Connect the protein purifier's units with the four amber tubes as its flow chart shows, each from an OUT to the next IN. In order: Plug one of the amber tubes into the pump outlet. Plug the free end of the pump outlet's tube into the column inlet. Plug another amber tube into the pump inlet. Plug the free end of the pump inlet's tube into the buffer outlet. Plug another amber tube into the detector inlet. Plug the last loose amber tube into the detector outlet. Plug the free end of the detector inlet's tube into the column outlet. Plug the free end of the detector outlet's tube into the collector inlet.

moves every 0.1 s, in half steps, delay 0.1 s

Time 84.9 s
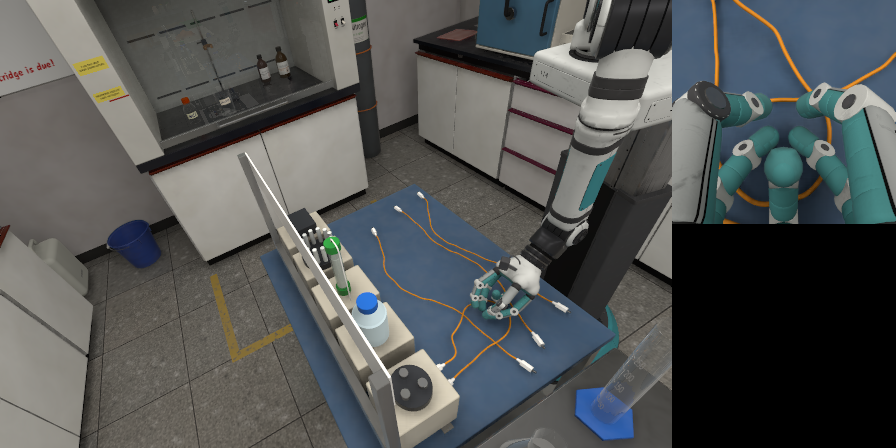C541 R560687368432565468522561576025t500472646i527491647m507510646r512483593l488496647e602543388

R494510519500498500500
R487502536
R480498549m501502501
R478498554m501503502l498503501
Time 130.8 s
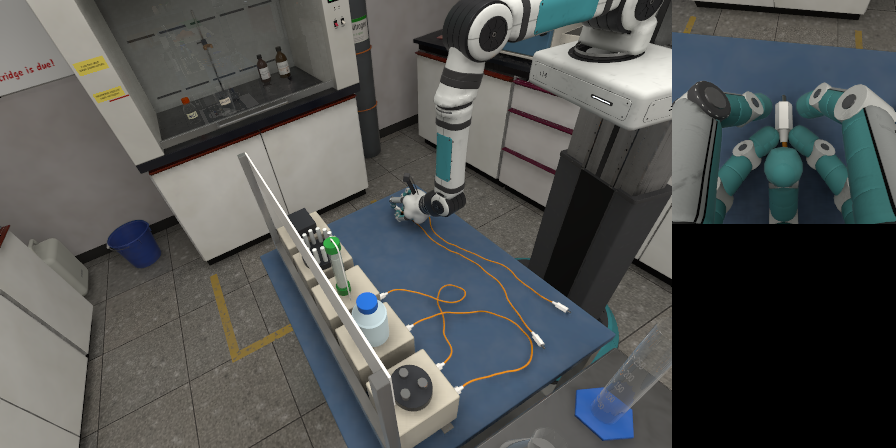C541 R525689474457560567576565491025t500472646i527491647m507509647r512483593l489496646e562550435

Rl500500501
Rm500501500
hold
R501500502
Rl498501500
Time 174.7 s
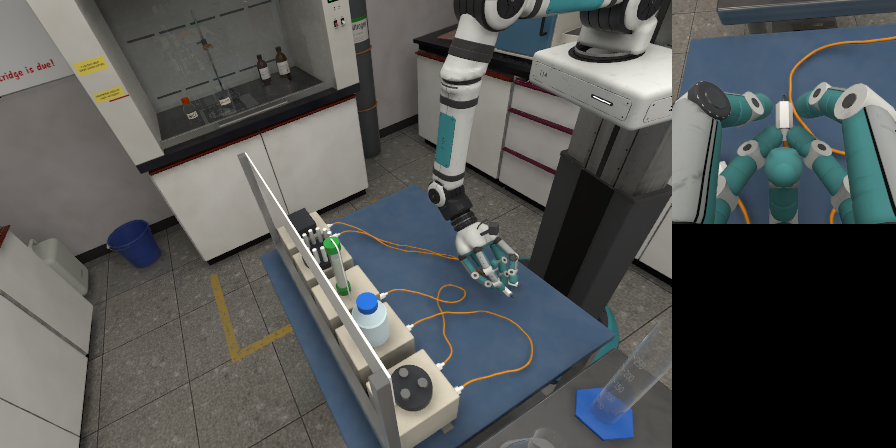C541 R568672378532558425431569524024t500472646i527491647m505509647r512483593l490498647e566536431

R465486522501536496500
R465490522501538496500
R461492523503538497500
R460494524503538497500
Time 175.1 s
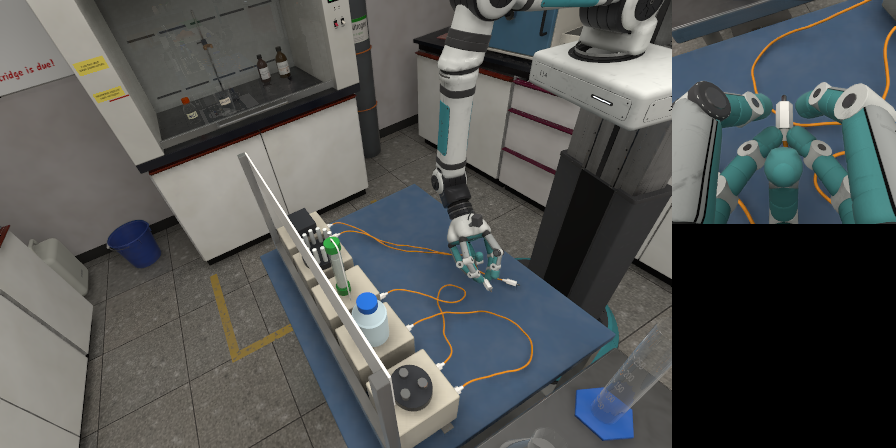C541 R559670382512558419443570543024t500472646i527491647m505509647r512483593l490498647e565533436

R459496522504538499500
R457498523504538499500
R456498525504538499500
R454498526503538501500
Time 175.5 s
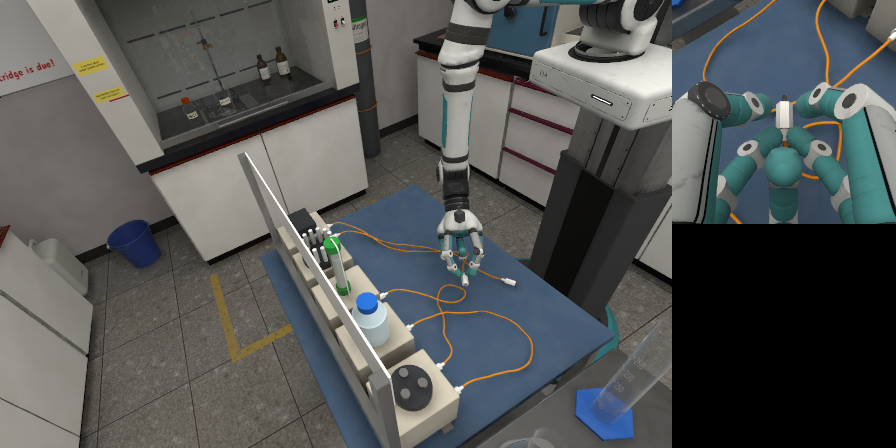C541 R549670387490561421459570559024t500472646i527491647m505509647r512483593l490498647e565530439

R451498525505538503500
R451500525505538503500
R449500525505538503500
R450500527505538503500
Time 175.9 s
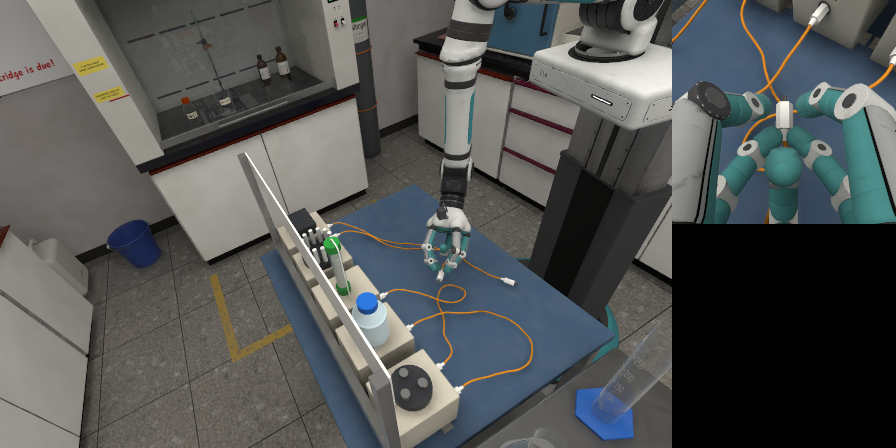C541 R537670392468563429477568570024t500472646i527491647m505509647r512483593l490498647e565529439

R448498526503538503500
R445500525504538505500
R442504523504538505500
R441506520504538505500
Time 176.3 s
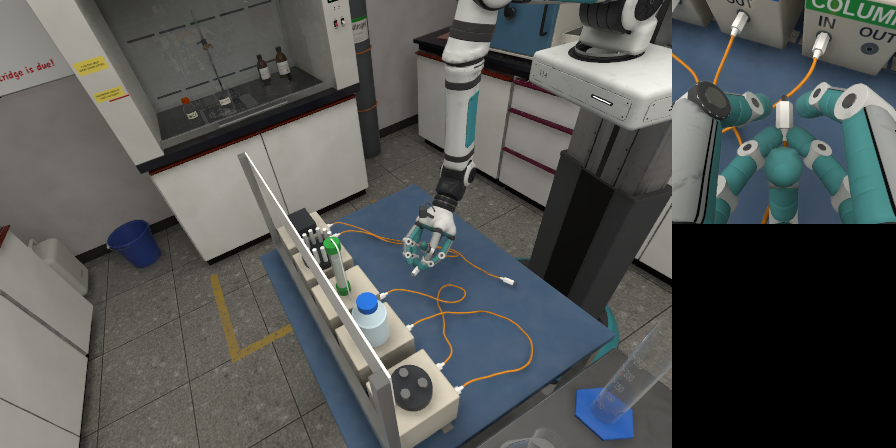C541 R524670397448564443496565576024t500472646i527491647m505509647r512483593l490498647e566529437

R438510516503538508500
R438514510501536508500
R439520501501530508500
R444522496498522507500
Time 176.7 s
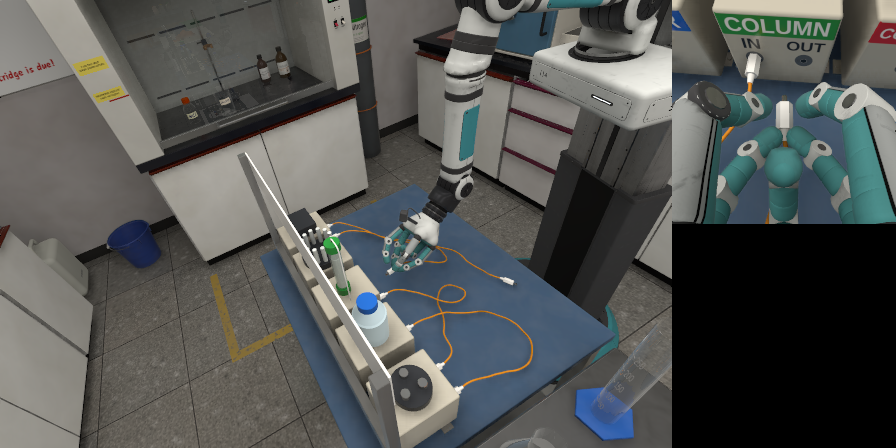C541 R510673400432561460514565575024t500472646i527491647m505509647r512483593l490498647e567533432

R460520492498512507500
R474516492
R488508496499502503500
R497502499499500503500
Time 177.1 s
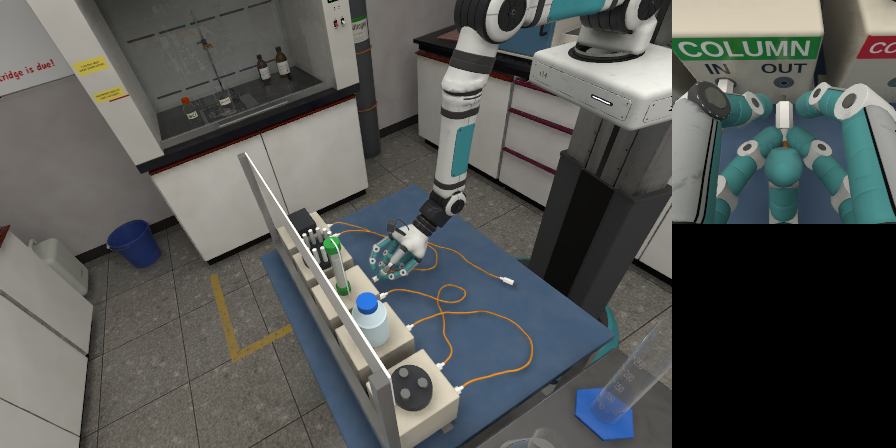C541 R502678399427558465517566573024t500472646i527491647m505509647r512483593l490498647e566541429

R501498502
hold
R501496502
R493496498502500499500
R486496496503498497500
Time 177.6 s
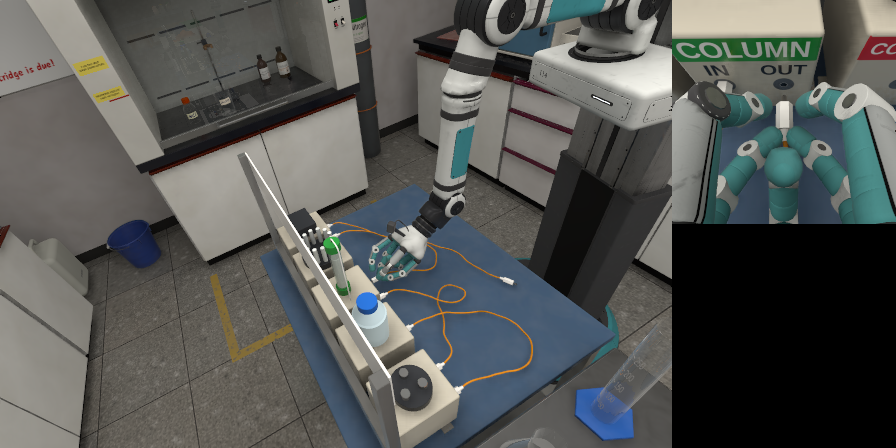C541 R502678399426558465517566573024t500472646i527491647m505509647r512483593l490498647e566542429

R488496496
R493498498
R496498499
R496496499
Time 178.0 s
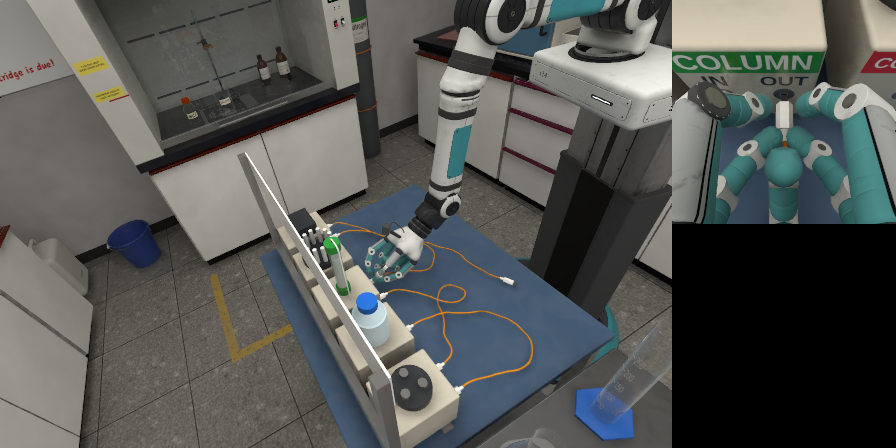C541 R499678397428559465517565574024t500472646i527491647m505509647r512483593l490498647e566541429

R493496498
R491496497
R491494497
R489494497m498496498
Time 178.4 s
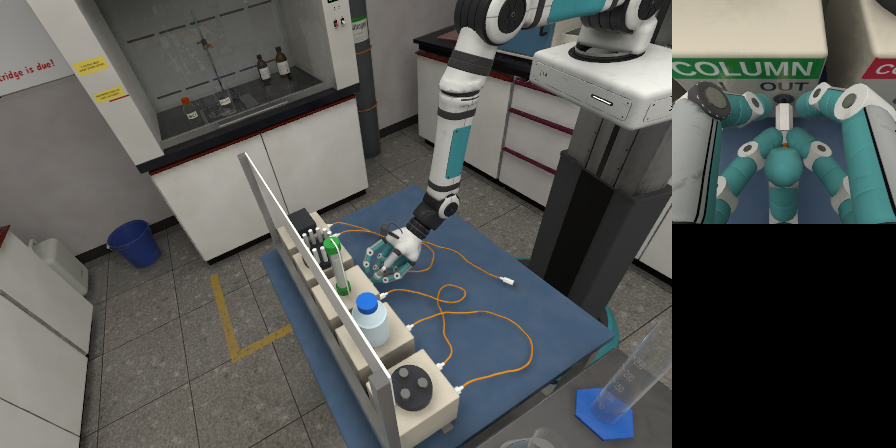C541 R498678397428559465517565574024t500472646i527491647m504510647r512483593l490500647e566541429

R486494496
R485492494l506500497
R483492493
R481492494l506498497
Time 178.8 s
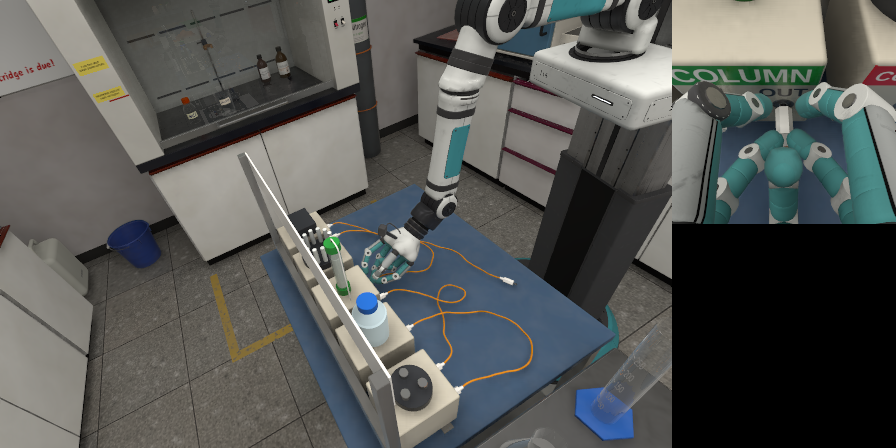C541 R497677396428560465518564574025t500472646i527491647m504512647r512483593l489502647e566541429

R486494496m499496498l504498499
hold
hold
hold
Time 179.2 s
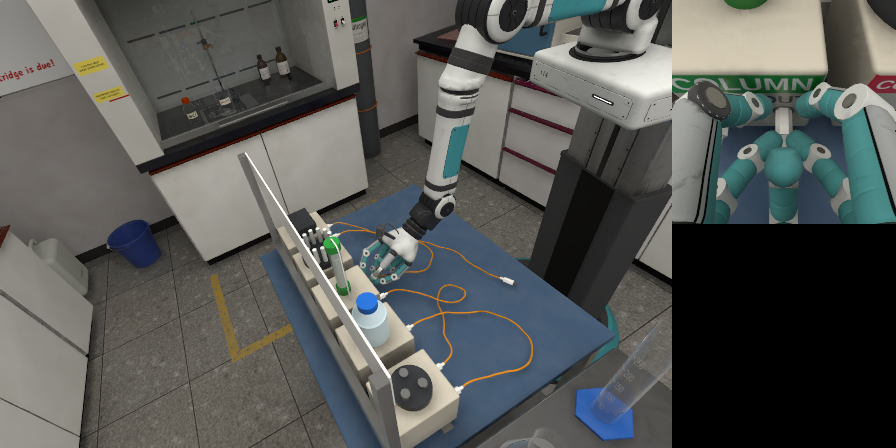C541 R496677396428560465518564574025t500472646i527491647m503512647r512483593l488502647e566541429

R494498500
R501500502
R506502504
R508502506
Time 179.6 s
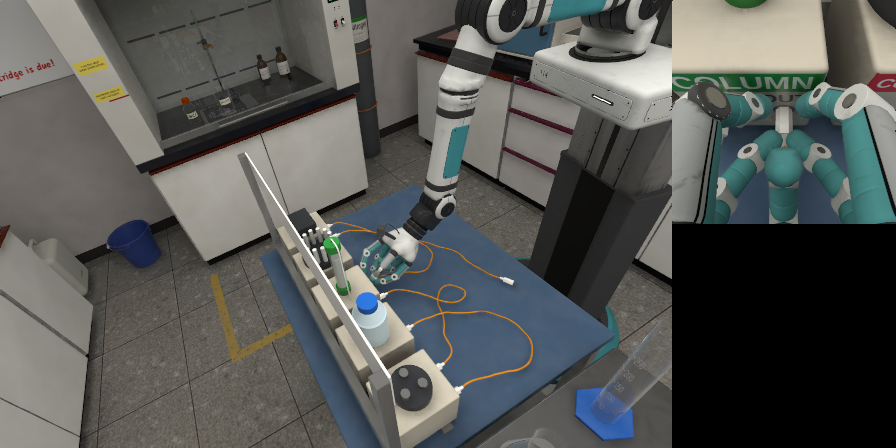C541 R496677396428560465517565574025t500472646i527491647m503511647r512483593l488501647e566541429

R508502506m498498498l503501499
R508500506m497499499l502503499
Rm498500499l501503499
Rm499500500
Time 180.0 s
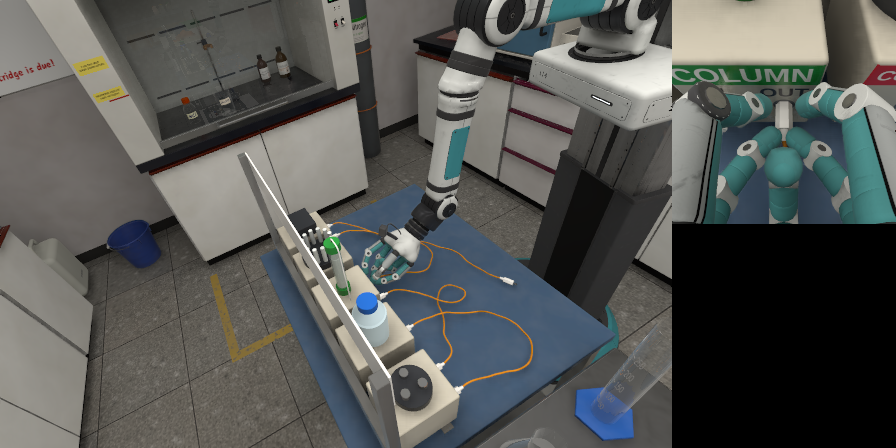C541 R497678396427559465517565574024t500472646i527491647m505509646r512483593l490498647e566542429

R503500503
hold
Rm499500500l498496500
Rl499495500
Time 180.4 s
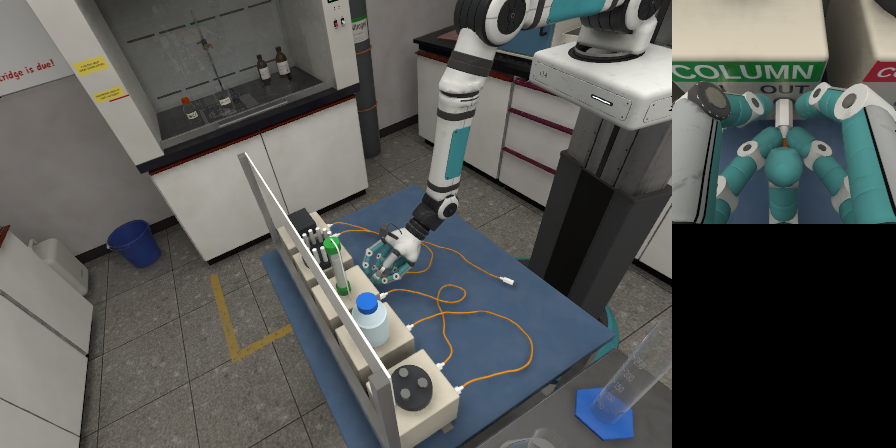C541 R498678397427559465517565574024t500472646i527491647m505509647r512483593l490499647e566542429

Rl499495500
Rl499498500
Rl500501499
Rm500501499
Rm500502500l500502500
hold
Rm500500501
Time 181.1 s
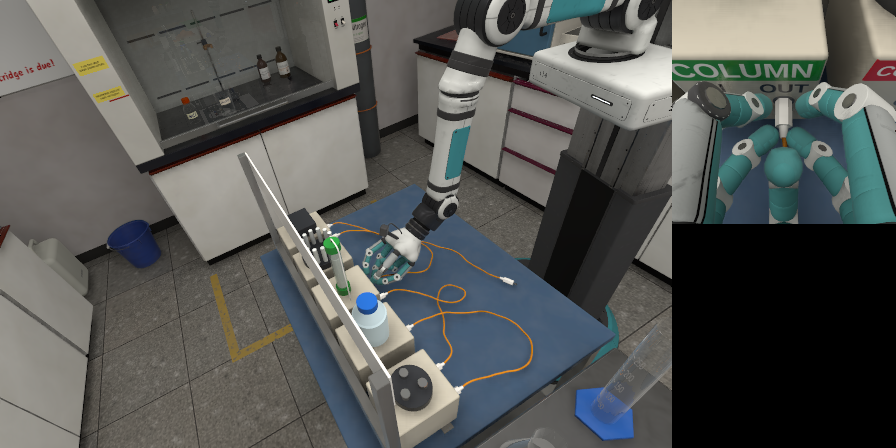C541 R498678397428559465517565574024t500472646i527491647m505511647r512483593l488496647e566542429

Rm500499500
hold
Rm500499499
hold
R505494503
R518476509500492500500
R534458514502482499500m501500500
R546456516501474497500
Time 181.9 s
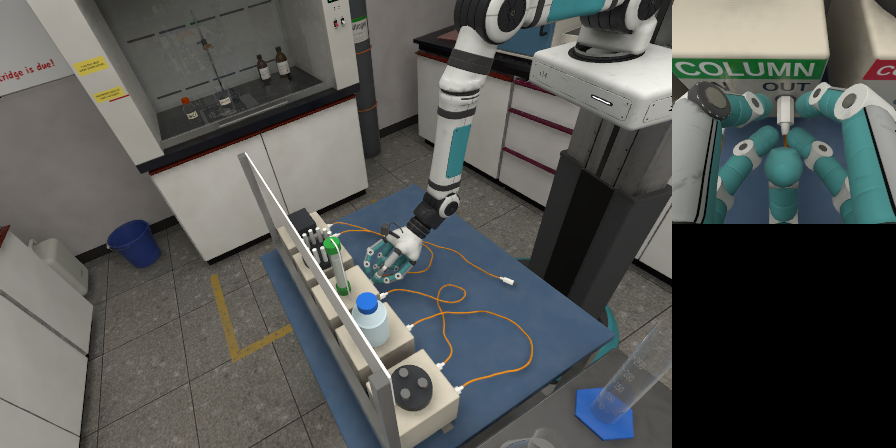C541 R499676397428559463515565575024t500472646i527491647m505510646r512483593l488496647e566540430

R551466515501466497500m502500500
R554476511499464498500
R558482508499462496500
R561488507499462496500
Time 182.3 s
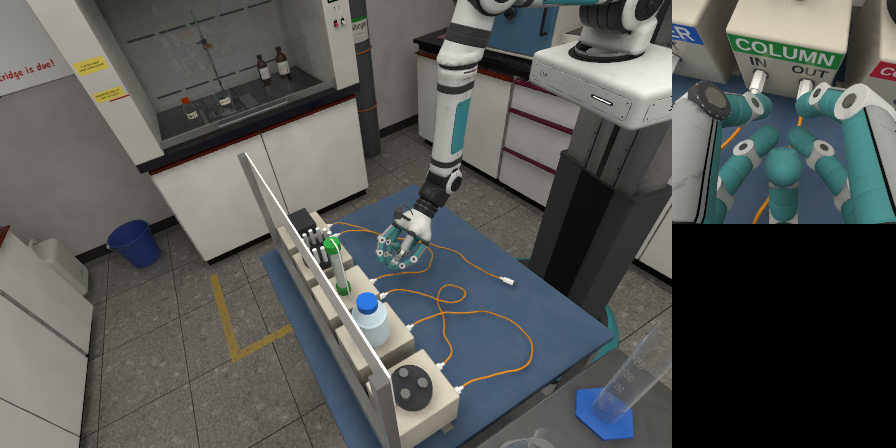C541 R510669399439561449499564577024t500472646i527491647m507509646r512483593l488496647e566530437

R559494506497462497500
R558498504495462497500
R556500504495462497500
R556500504495462497500
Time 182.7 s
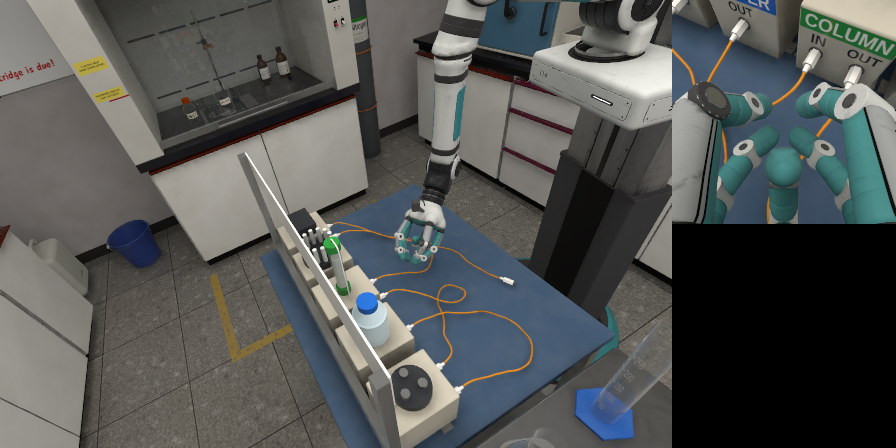C541 R523667400457561433479565573025t500472646i527491647m507509646r512483593l488496647e564528445

R554500503495462497500
R553502501495462497500
R551502502496462499500
R549502503496462499500
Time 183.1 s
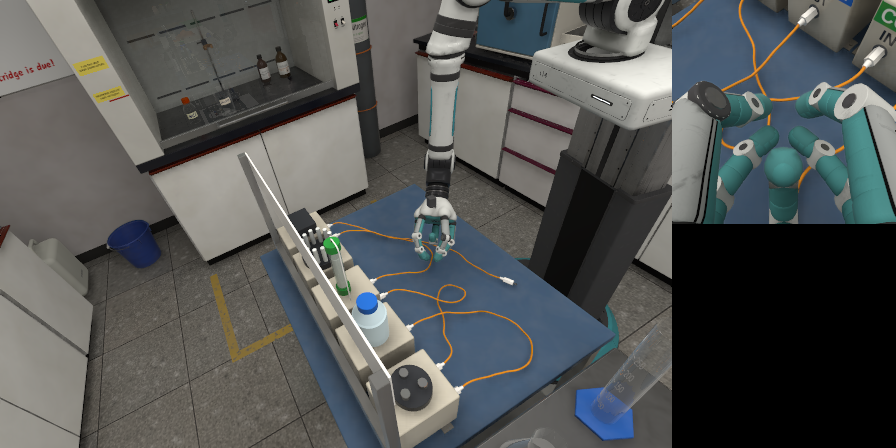C541 R535668400478559422461568562025t500472646i527491647m507510646r512483593l488496647e563530451

R547502501496464499500
R544502500496464501500
R544502500498462501500
R542500501498462501500
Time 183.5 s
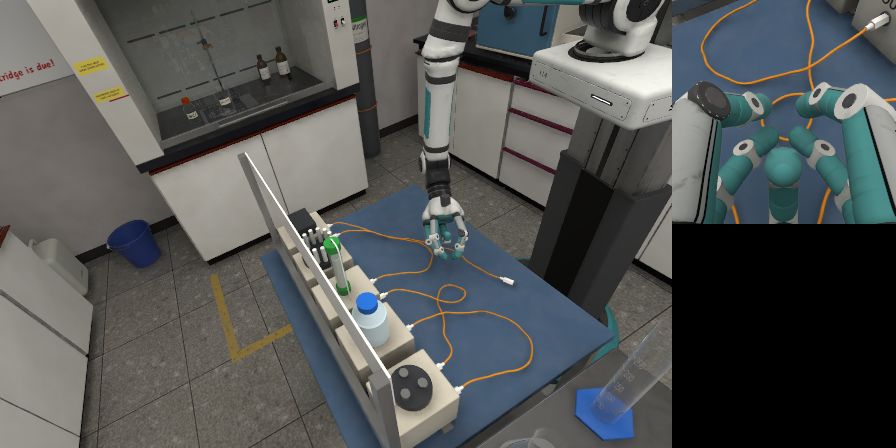C541 R546668399500557418445569548025t500472646i527491647m507510646r512483593l488496647e561532453

R540500501499462503500
R538502500499462503500
R537504498499464503500
R537506498499464503500
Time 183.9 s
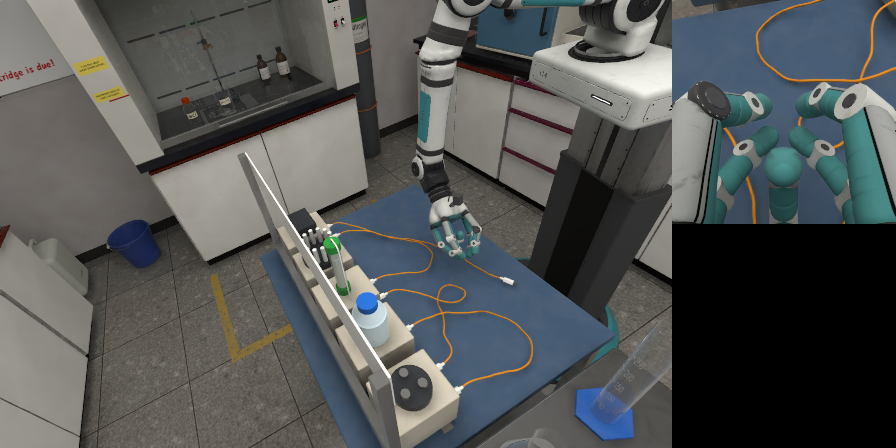C541 R555669399523556421433568530025t500472646i527491647m507510646r512483593l488496647e561534452

R535508499501462502500
R531510498501462504500
R531512498501464504500
R529514499501464504500
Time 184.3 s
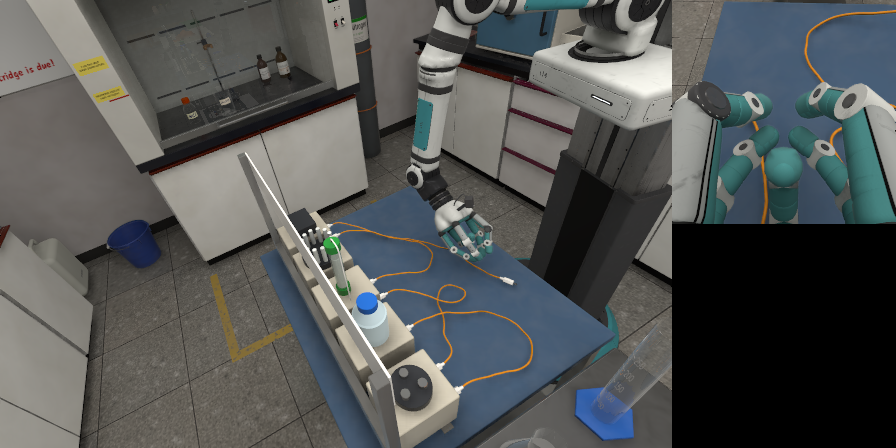C541 R563671399542557430426567510025t500472646i527491647m507510646r512483593l488496647e561536448

R525516498503464503500
R523522499503466503500
R521530499503470503500
R515536499501480502500
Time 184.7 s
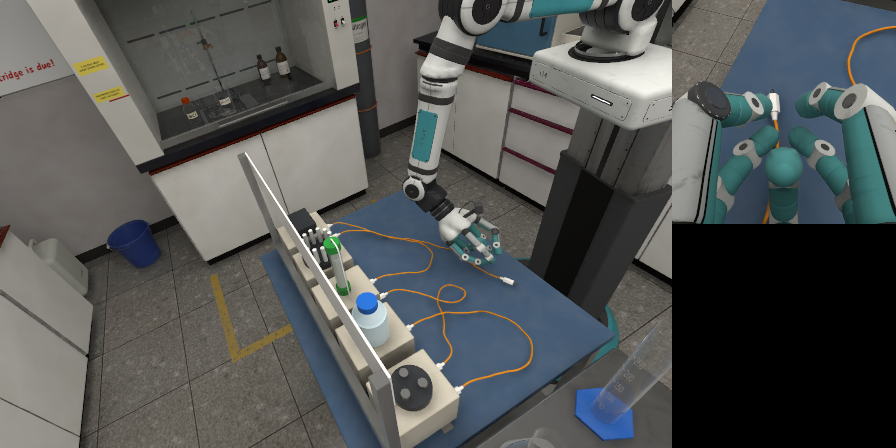C541 R569675399558560444424565491025t500472646i527491647m507510646r512483593l488496647e562540442

R506536500500492500500
R503522503
hold
hold
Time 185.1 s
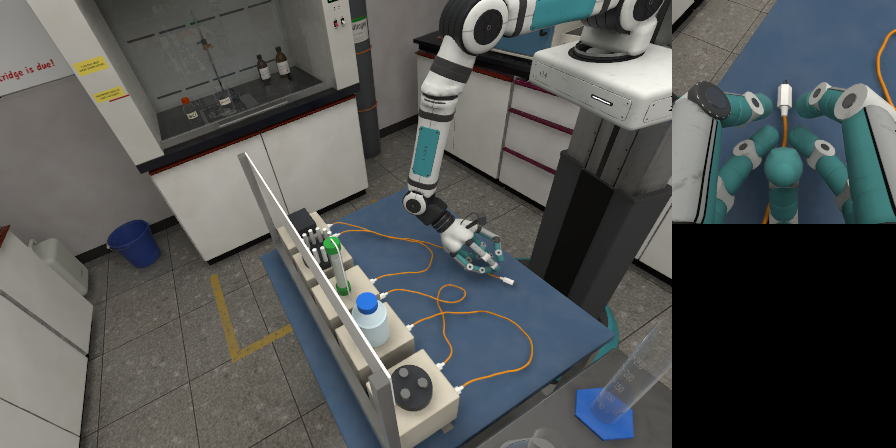C541 R571683399562560450425565485025t500472646i527491647m507510646r512483593l488496647e561548439

hold
R516504491500502500500
R529512480500504500500
R531520479500504500500
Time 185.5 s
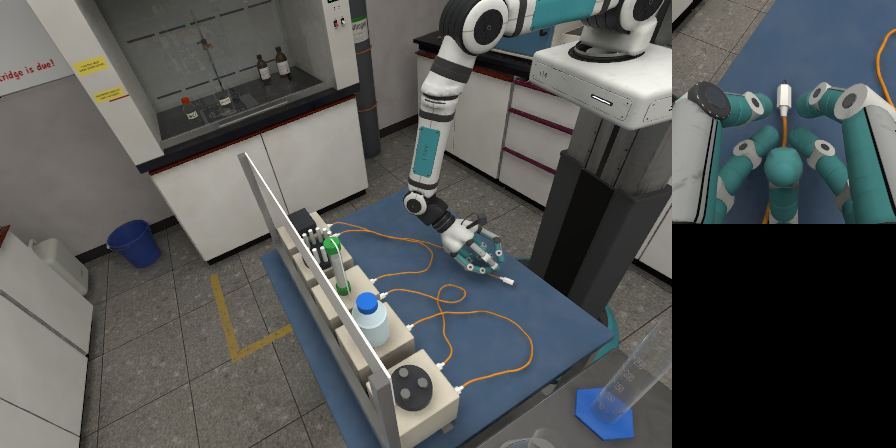C541 R572683398562560450425565485025t500472646i527491647m507510646r512483593l488496647e562548438

R524524484500504500500
R516520491
R508514497
R503506501
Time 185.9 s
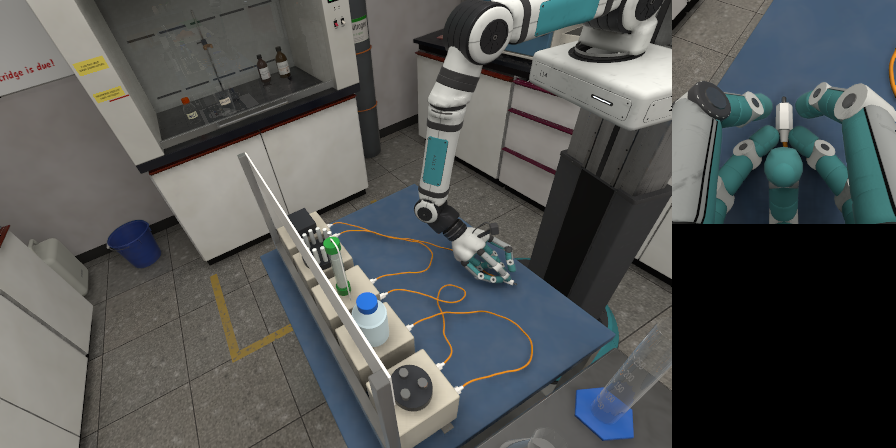C541 R577688394561560448425565487025t500472646i527491647m507510646r512483593l488496647e563551435

hold
Rm500501501l499501500
hold
Rm498498500l502502500
Rl502502500
hold
Rm498498500l502503500
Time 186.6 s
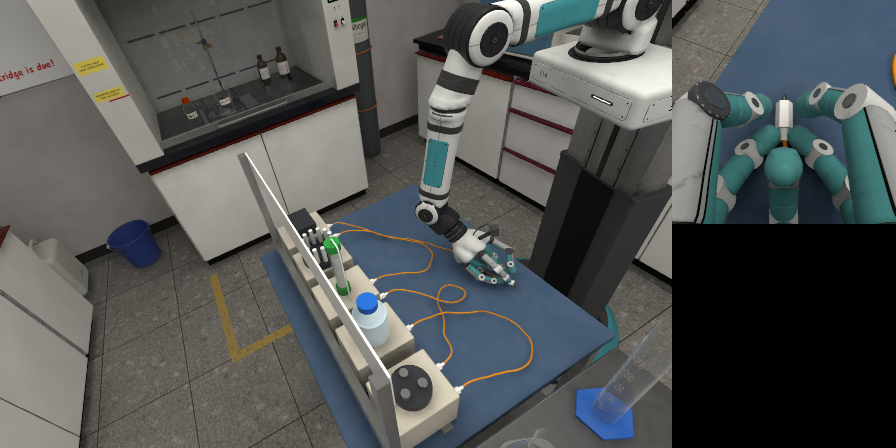C541 R577689394561560448425565487024t500472646i527491647m506508647r512483593l490496647e563552434

Rl503503499
Rm497498499
R503500501m496497498l505504497
Rm495496497
hold
Rl505505497
Rm494497497
Rl504504497
hold
R501498502
R501488502
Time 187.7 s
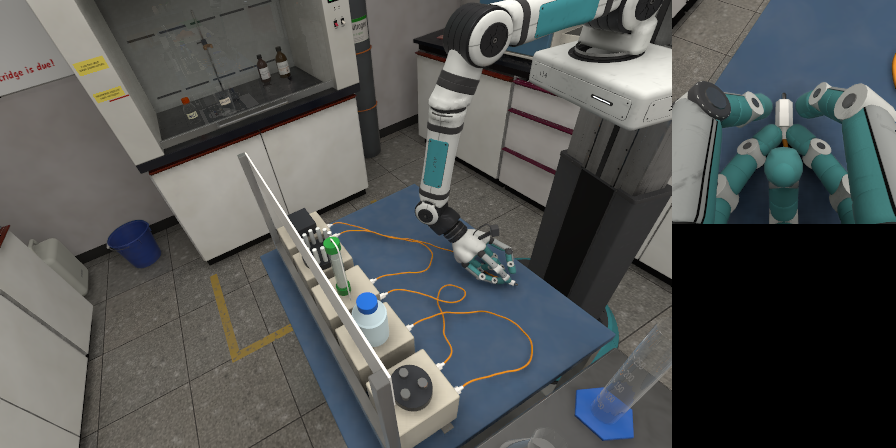C541 R577689394561560448425565487023t500472646i527491647m506507647r512483593l491497647e563552434

R501478502
R503472501
R503472503
R501480502
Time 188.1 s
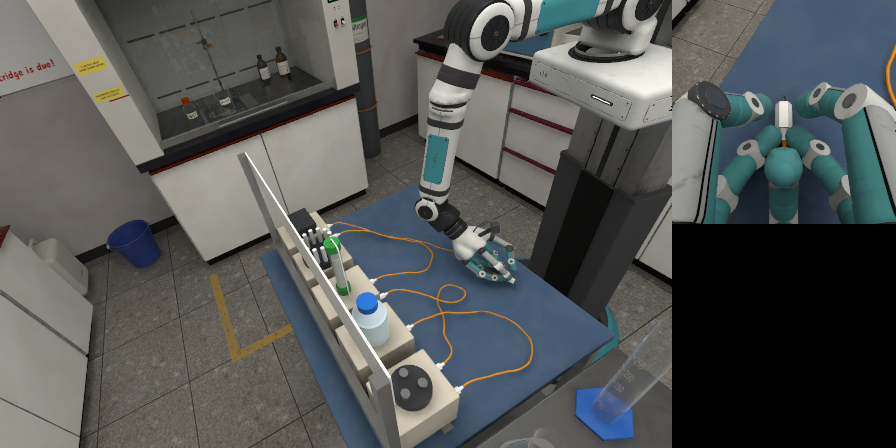C541 R577685393561560448425565487023t500472646i527491647m505508647r512483593l490498647e563548434

hold
hold
hold
R494478508498506501500
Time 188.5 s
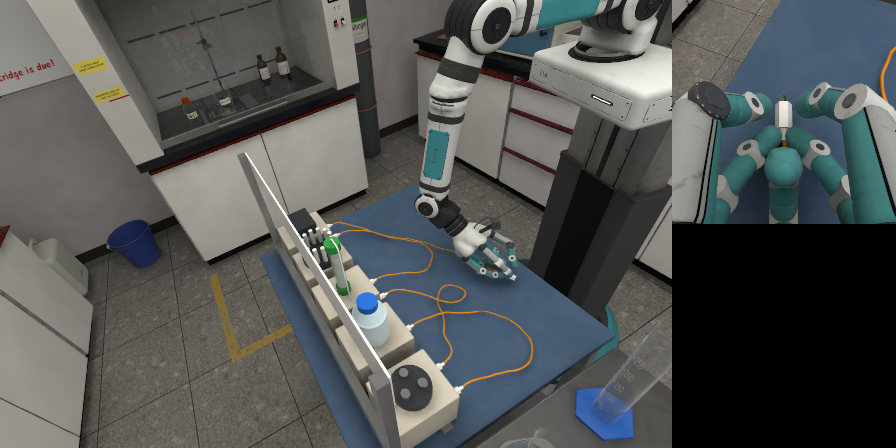C541 R577683393561560448425565487023t500472646i527491647m505508647r512483593l490498647e563546435

R485460513498514501500
R480458517499524498500
R478466518499532496500
R476472516499536496500
